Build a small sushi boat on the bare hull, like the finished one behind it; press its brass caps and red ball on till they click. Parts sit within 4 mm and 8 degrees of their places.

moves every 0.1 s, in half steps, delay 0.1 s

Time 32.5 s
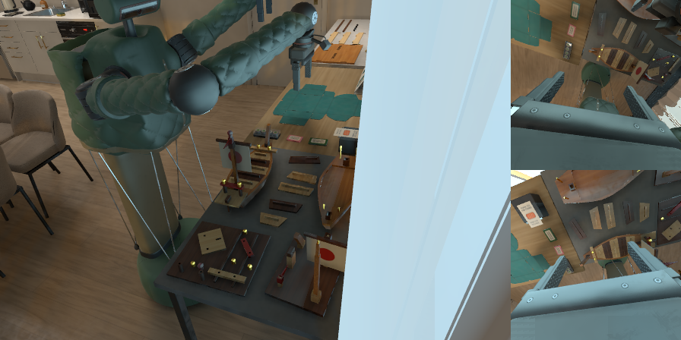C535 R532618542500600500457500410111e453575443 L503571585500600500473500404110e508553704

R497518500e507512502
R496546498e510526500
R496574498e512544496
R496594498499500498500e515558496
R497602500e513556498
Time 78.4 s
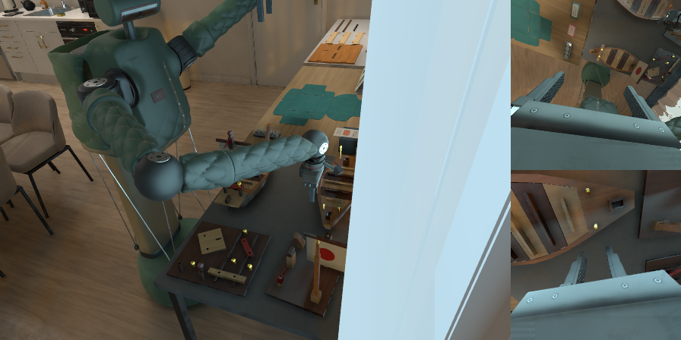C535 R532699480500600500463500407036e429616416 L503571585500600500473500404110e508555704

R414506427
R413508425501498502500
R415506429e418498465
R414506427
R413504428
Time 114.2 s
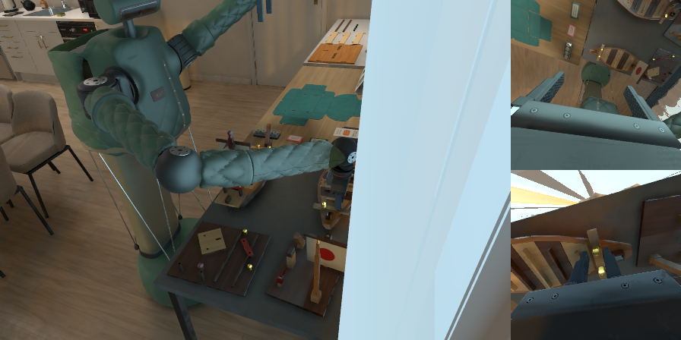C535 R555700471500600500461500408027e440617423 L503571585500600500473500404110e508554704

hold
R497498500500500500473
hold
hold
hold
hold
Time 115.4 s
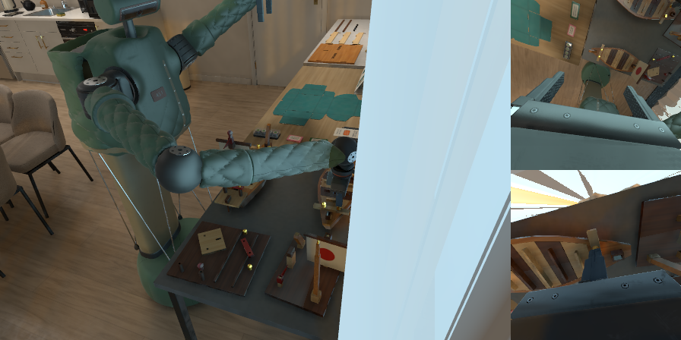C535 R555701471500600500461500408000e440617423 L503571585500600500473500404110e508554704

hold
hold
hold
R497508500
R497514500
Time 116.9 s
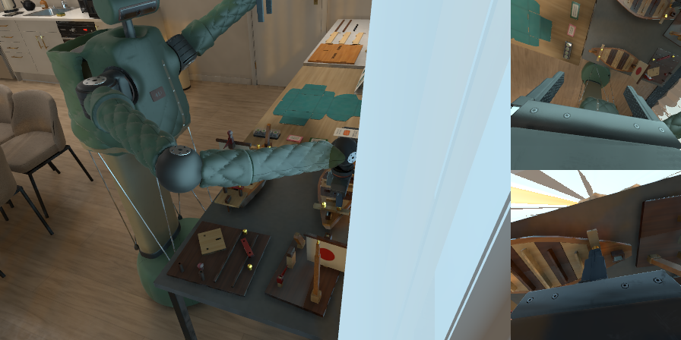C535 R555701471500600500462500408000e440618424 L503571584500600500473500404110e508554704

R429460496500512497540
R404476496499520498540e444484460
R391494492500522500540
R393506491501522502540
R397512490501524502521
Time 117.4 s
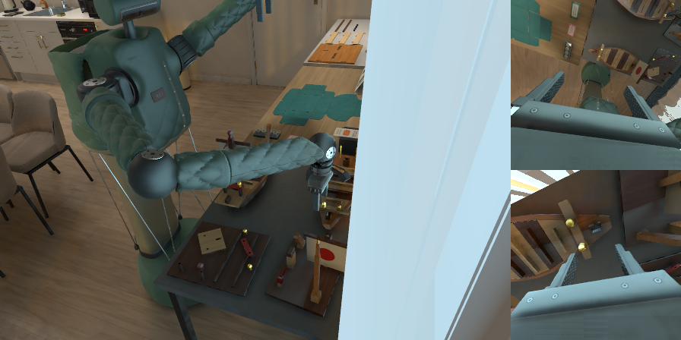C535 R535695470501600500450500413080e425613413 L502571585500600500473500404110e507554704

R394516490501526502500
R393514491500528500500
R391512492500528500500e426502469
R391512492501526502500
R395512494501526502500
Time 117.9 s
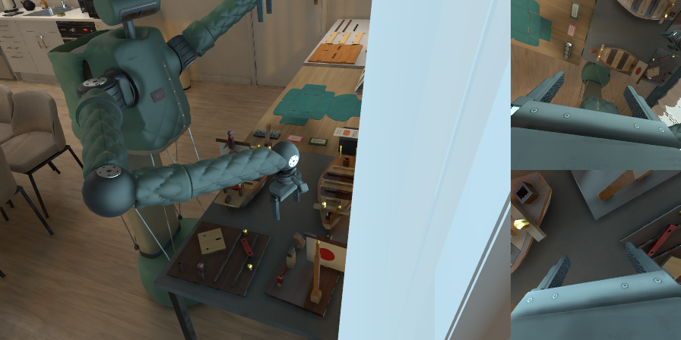C535 R507699468501600500431500428101e403614402 L503571584500600500473500404110e508554704

R394514493500528503500
R394514493498526501500
R397512493500526500500e419508483
R394512493501528502500e416508486
R395512494500526500500e416504489
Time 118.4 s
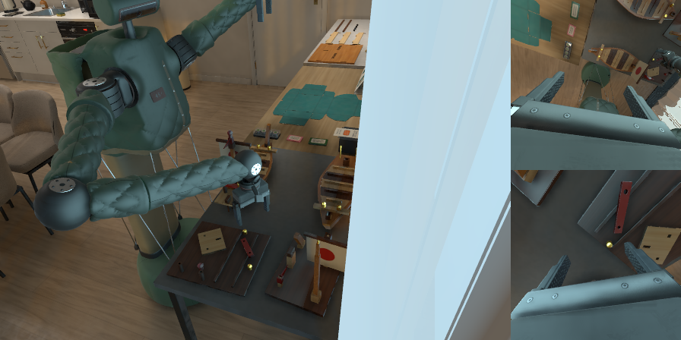C535 R478703466500600500415500447101e378616395 L503571584500600500473500404110e508554704

R394516496500524500500
R400514494500522500500
R404518493501520502500
R419522496501516502500
R436526498498512501500
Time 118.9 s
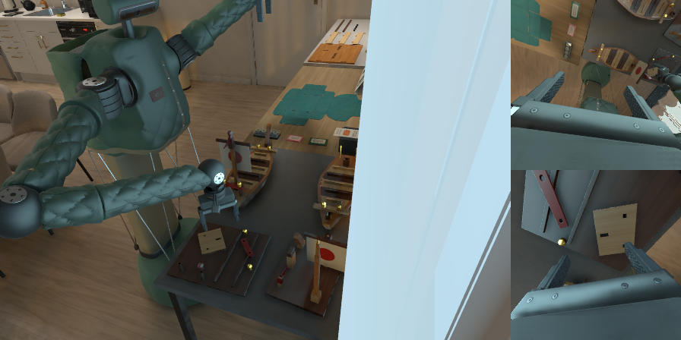C535 R451708463501600500405501467101e352618394 L502571584500600500473500404110e508554704

R464522499498506501500
R483516501
R496508501
hold
hold
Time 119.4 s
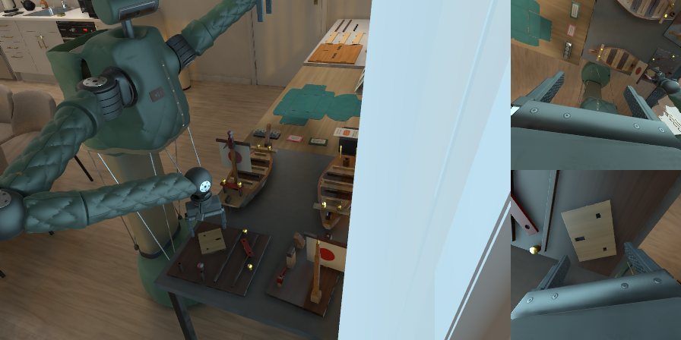C535 R442714463500600500404500473101e344620394 L503571584500600500473500404110e508554704

hold
hold
hold
R500498503
hold
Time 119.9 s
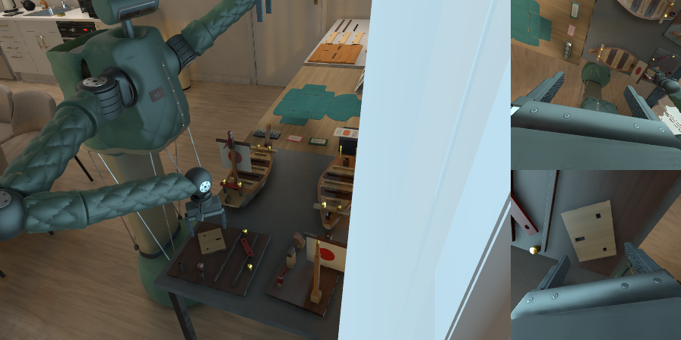C535 R442714463500600500404500473101e344620394 L503571584500600500473500404110e508554704

hold
hold
R498496504
R499496506
hold
hold
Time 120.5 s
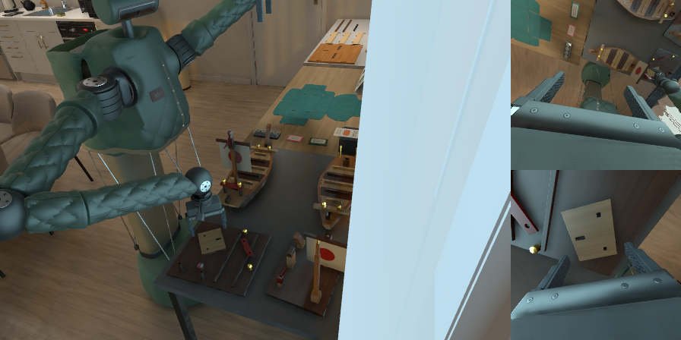C535 R442714463500600500404500473101e344620394 L503571584500600500473500404110e508554704

hold
R500506503
R500514503
R501522502
R501528502e524504499
R500524503500502500500
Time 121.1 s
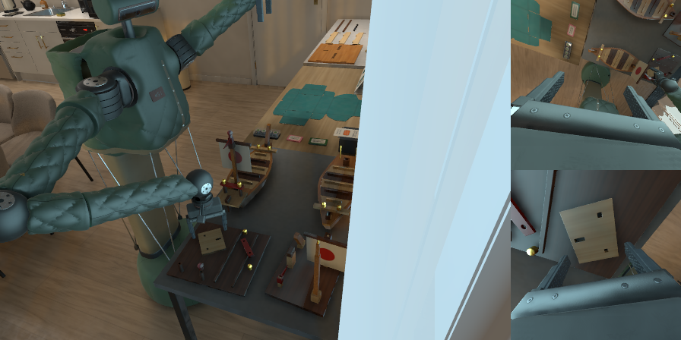C535 R442717463500600500404500473101e345621394 L503571584500600500473500404110e508554704

R500514503
hold
R498498501
R498496501500500500460
R498496501500500500460
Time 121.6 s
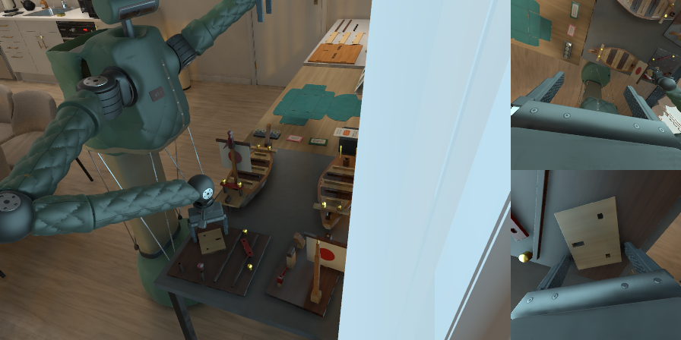C535 R442721463500600500404500474101e347622394 L503571584500600500473500404110e508554704

R500496503499500498460
R500498503499500498490
R500498503500500500490
R498498501500500500490
hold
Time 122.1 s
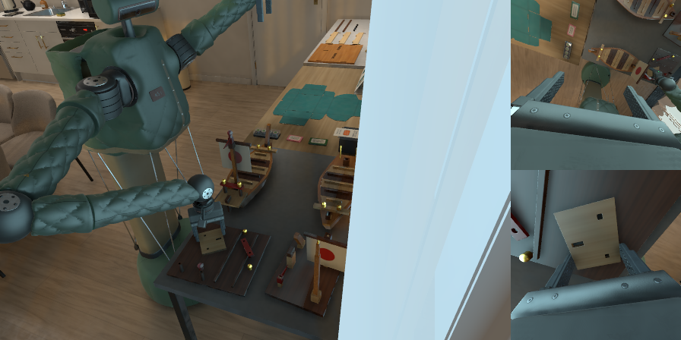C535 R442721463500600500404500474081e347622394 L503571584500600500473500404110e508554704

hold
hold
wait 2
R500484503
R500466503
R501436504
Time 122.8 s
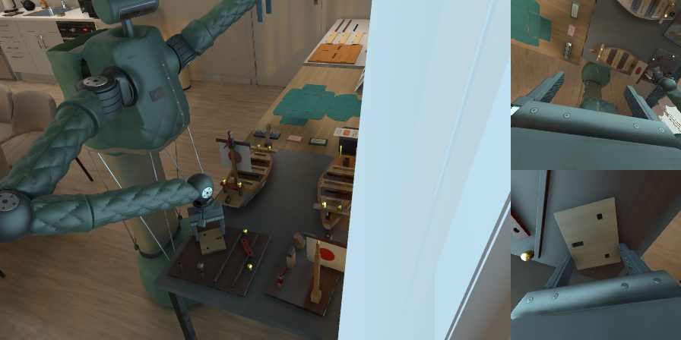C535 R442719463500600500404500474081e346621394 L503571584500600500473500404110e508554704

R505412506
R510398510
R517392515e515468496
R526392521500496500500e536464498
R535398526500492500500
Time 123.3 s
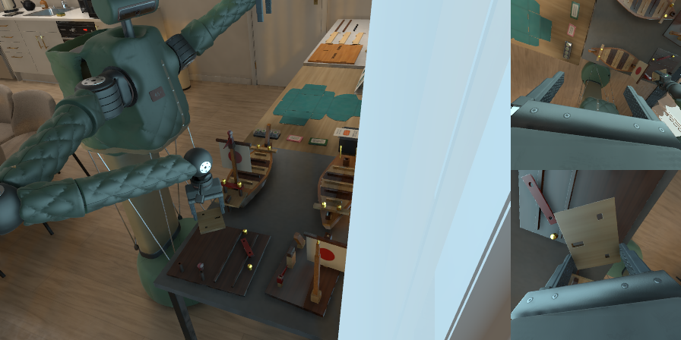C535 R445695465501600500404501473081e344615394 L502571584500600500473500404110e508554704

R545406533500486500500
R556412540500480500500
R565424549500476500500
R572434555500476500500e617470509
R580450559500476500500e629466517
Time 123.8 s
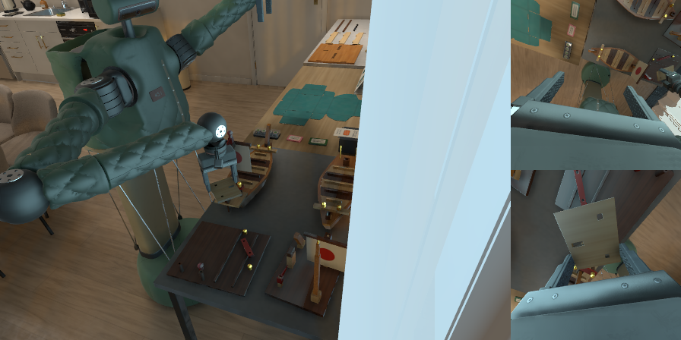C535 R460672475500600500409500458081e361607394 L503571584500600500473500404110e508554704

R584462561500476500500
R586474563500478500500
R587482565500480500500
R587492565499482498500
R590498565500482497500e620496545
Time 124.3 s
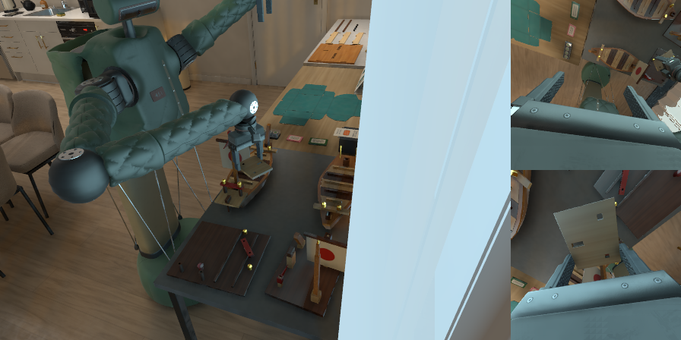C535 R483665492499600500420499440081e394601400 L503571584500600500473500404110e508554704

R587506562500482497500e613498550
R587510562500484500500e610504552
R586514563500486500500e604510554
R587516565500484497500
R584518561500484497500
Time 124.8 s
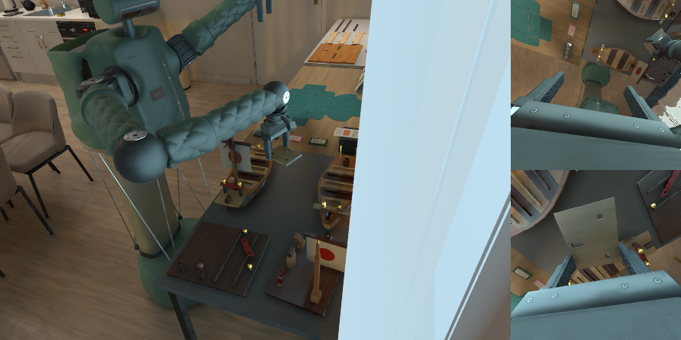C535 R508668509499600500430499428081e424600413 L503571584500600500473500404110e508554704

R586518560500484497500
R586518560500484497500
R585518559500484500500e586516573
R584518557500486500500e579514573
R586518560500484497500
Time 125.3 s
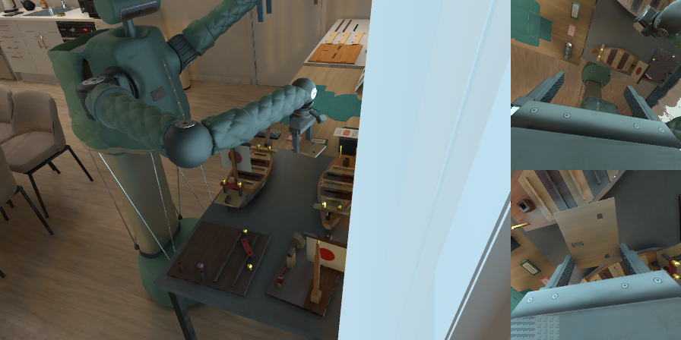C535 R532673526499600500442499418081e447603430 L503571585500600500473500404110e508554704

R585518559500484497500
R586514560500484497500
R585518559500486497500
R585518559500486497500
R584520557499486498500
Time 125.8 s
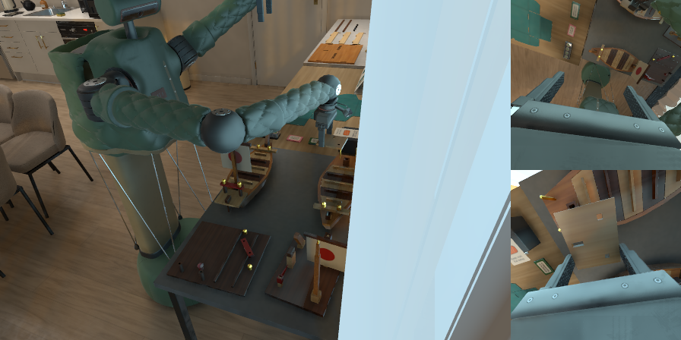C535 R556679543500600500454500411081e466608451 L503571585500600500473500404110e508554704

R578522553499488498500
R566528547500492497500
R551528534500496497500
R529524518
R511518504
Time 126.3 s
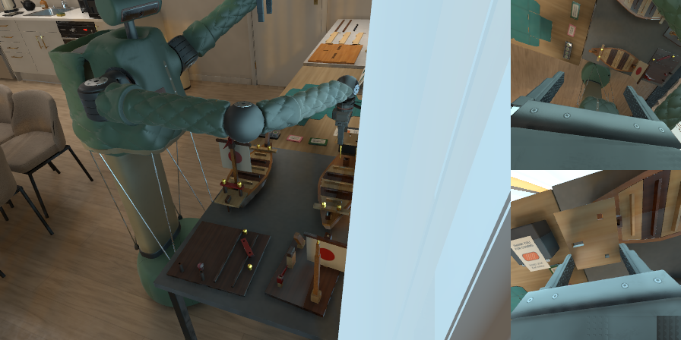C535 R575686555500600500462500408081e478614472 L503571585500600500473500404110e508554703

R500510497
hold
R497496500
hold
hold
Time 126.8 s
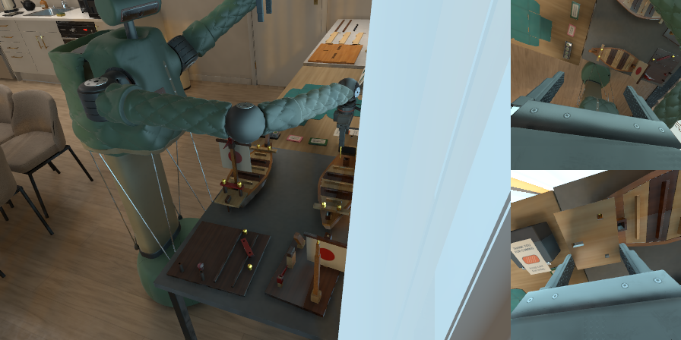C535 R575689556500600500462500408081e479616474 L503571585500600500473500404110e508554703

hold
R496496495
R495496494
hold
hold
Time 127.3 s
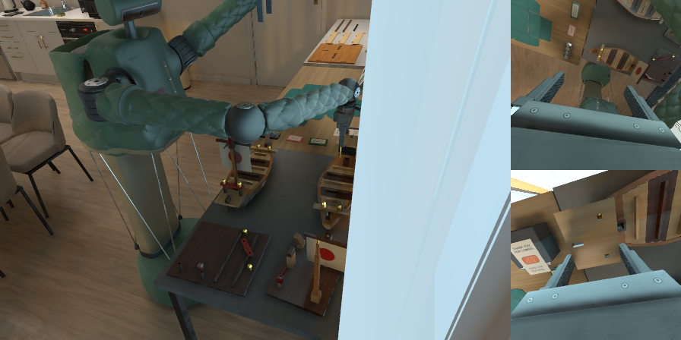C535 R575689555500600500462500408081e479616474 L503571585500600500473500404110e508554703

hold
hold
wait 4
R496504498500498500500 Le508502501
R496512498
R497514500
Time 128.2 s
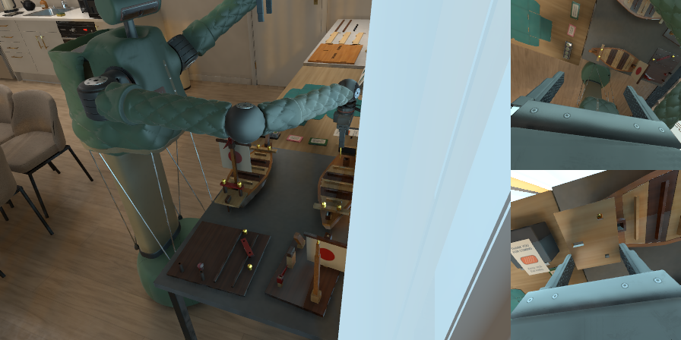C535 R575690555500600500462500407081e479616474 L503571585500600500473500404110e508553703

R496514501
R497516500
R497524500
R497534500
R497540500
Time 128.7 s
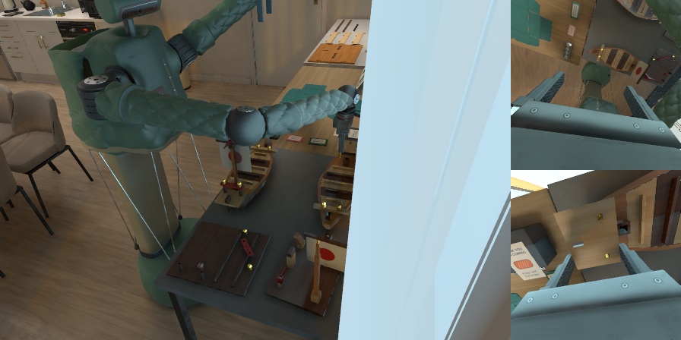C535 R575696555500600500462500407081e479618475 L503571585500600500473500404110e508553703

R497542500
R497542500
R497530500
R497516500
hold
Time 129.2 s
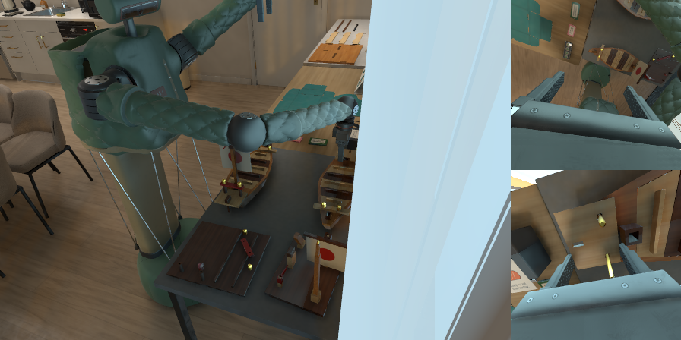C535 R575707555500600500462500407081e479625476 L503571585500600500473500404110e508553703

R496498498
hold
hold
R497498500501500502513
hold
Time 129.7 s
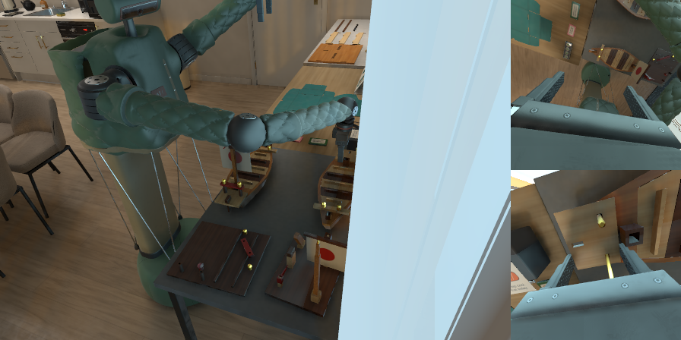C535 R575707555500600500462500407081e479625476 L503571585500600500473500404110e508553703

R497498500
hold
R497494500
R497482500
R497464500
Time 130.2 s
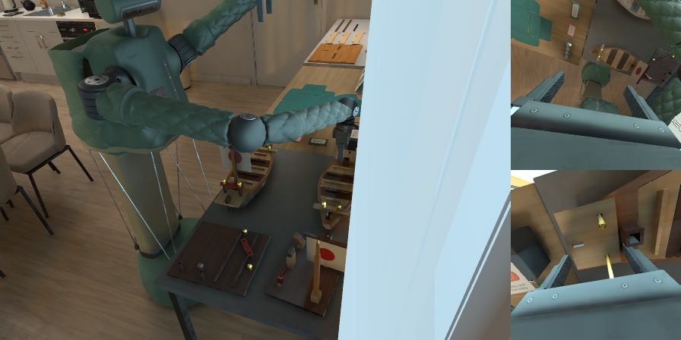C535 R575707555499600500462500407094e479625476 L503571585500600500473500404110e508553703

R497438500
R498418497499500498460
R492416489500500500460
R483432475500500500460
R470452445502500499463
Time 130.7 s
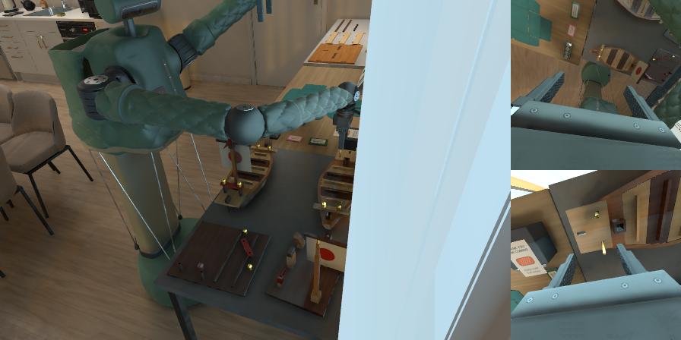C535 R574690554500600500462500407063e479617473 L503571585500600500473500404110e508553703

R457470417500502500500
R449486400
R445496398
R446504400500502500500
R449504403
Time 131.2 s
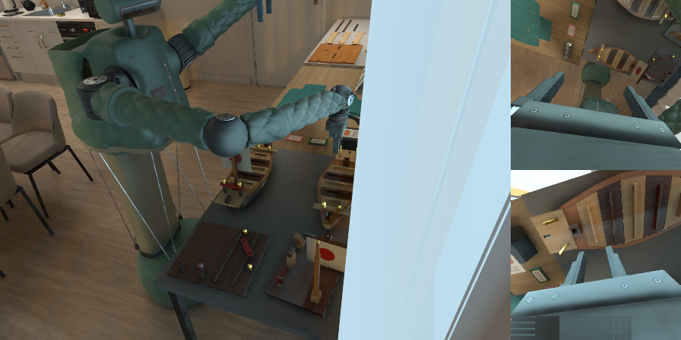C535 R563685531500600500461500408037e467612453 L503571584500600500473500404110e508553703

R448504402501502502500e446500433
R446504403501502502500e443502435
R446502400500502500500
R445504398500502500500
R446504400500502500500
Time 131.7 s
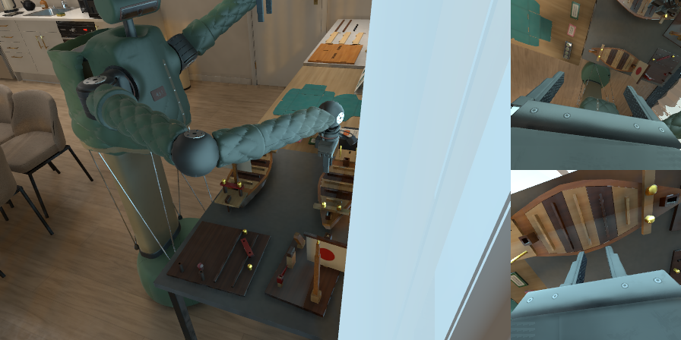C535 R549687504501600500460501409037e449612432 L503571585500600500473500404110e508553704

R448504402498502501500
R448504402498502501500
R448504402500502500500e434502452
R446504400500504500500
R447502397
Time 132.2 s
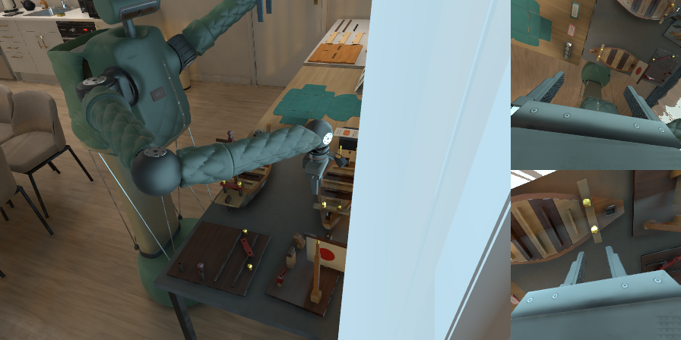C535 R535689477500600500458500409037e429612415 L503571585500600500473500404110e508554704

R448502399500502500500
R448504399
R449504403500502500500e438506472
R447504404e441504475
R447508404500502500500e443504478
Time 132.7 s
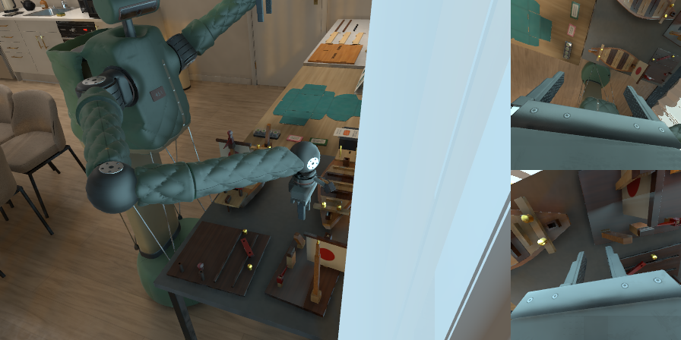C535 R521691450501600500456500410037e407613404 L503571584500600500473500404110e508554704

R451512409e445512481
R458514422500502500500e460510487
R464522437
R479520463
R489518483
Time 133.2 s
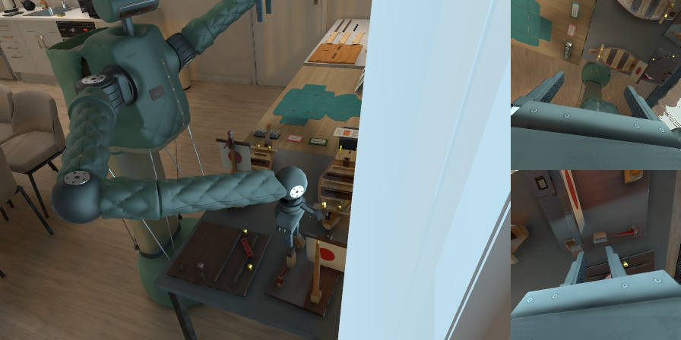C535 R510696429500600501455501411037e390613398 L503571584500600500473500404110e508553704

hold
R500500503
hold
hold
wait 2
R500496503
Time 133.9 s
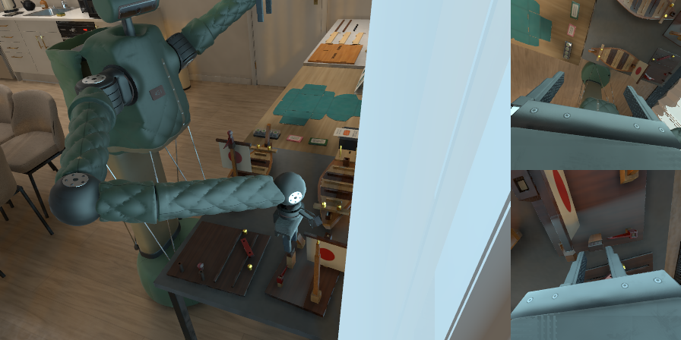C535 R510698427500600501455501411037e389615398 L503571584500600500473500404110e508553704

R499496506
R499496506
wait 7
R500498503
R498508501498500501500
R498518501
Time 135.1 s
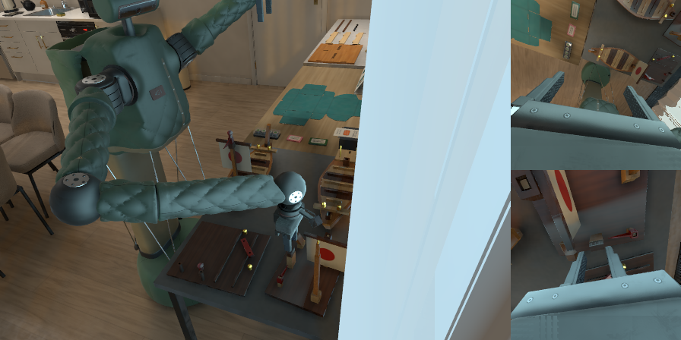C535 R510698428500600501455501411037e389615398 L503571584500600500473500404110e508553704

R500528500
R499532498500502500500
R497526500
R497516502
R498506501
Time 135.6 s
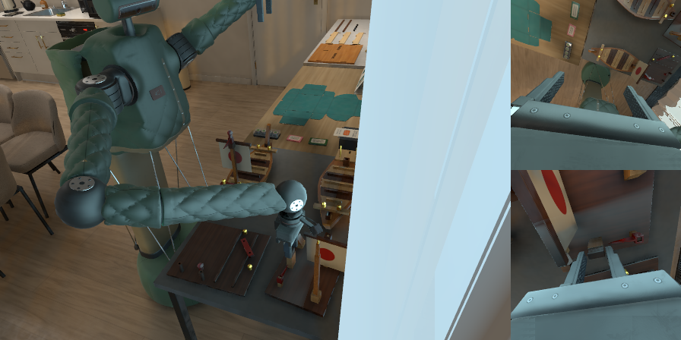C535 R510705427500600500454500411037e391618398 L503571584500600500473500404110e508553704

hold
hold
R500496503500500500464
hold
hold
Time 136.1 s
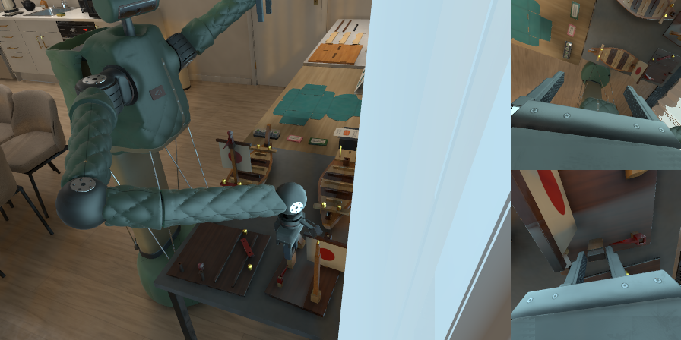C535 R510707428500600500454500411035e391618398 L503571584500600500473500404110e508553704

hold
hold
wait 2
R498482501
R498468501
R498450501
